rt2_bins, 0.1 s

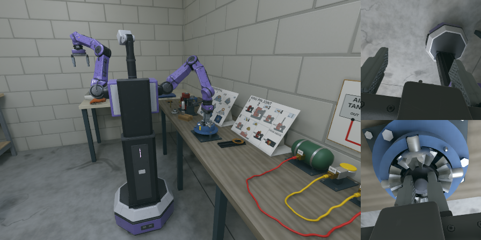R -202 -477 113, 0 1 -100, -100 -3 0, 21. L 416 394 484, 0 0 -100, 0 -100 0, 94. Base. Camera -1313 21 556, 91 -25 -34, -27 -96 -1

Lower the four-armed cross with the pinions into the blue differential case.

0 128 128 128 128 128 128 255 128 128 128 128 128 128 0 128 128 128
